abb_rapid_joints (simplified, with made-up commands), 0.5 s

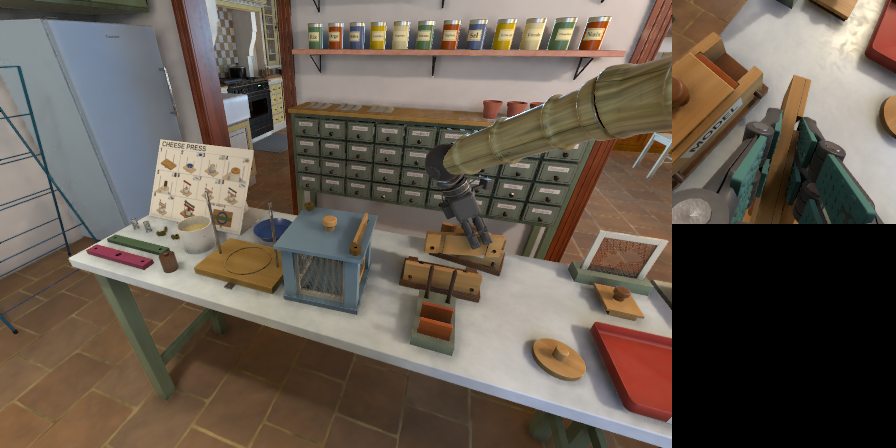R joints 132 18 29 87 114 78 131, 839 -284 150, -1 -52 -85, -100 1 0, 15. Torso joints 508. Base. Camera 140 10 581, 86 10 -51, 11 -99 0
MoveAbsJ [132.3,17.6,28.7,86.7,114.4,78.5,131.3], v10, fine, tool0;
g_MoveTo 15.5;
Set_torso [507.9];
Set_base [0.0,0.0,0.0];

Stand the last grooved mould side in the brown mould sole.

MoveAbsJ [126.4,12.8,29.2,78.0,120.6,82.6,139.4], v150, fine, tool0;
g_MoveTo 8.8;
Set_base [0.2,0.0,0.0];
